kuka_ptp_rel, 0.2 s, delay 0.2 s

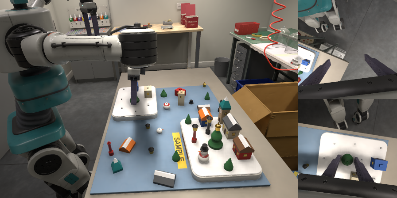R joints 93 52 -102 118 -86 80 -82, 367 -193 49, -10 6 -99, 54 84 0, 53. L joints 130 54 -105 114 -61 97 -121, 373 235 264, 0 0 -100, 0 100 0, 128. Torso joints 375. Base. Camera 42 -856 473, 45 74 -51, 83 -55 -6

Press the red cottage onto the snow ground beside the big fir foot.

R: PTP_REL {A1 2.02, A2 0.30, A3 1.72, A4 0.23, A5 2.63, A6 2.26, A7 0.92}
R: GRIP(57.8)
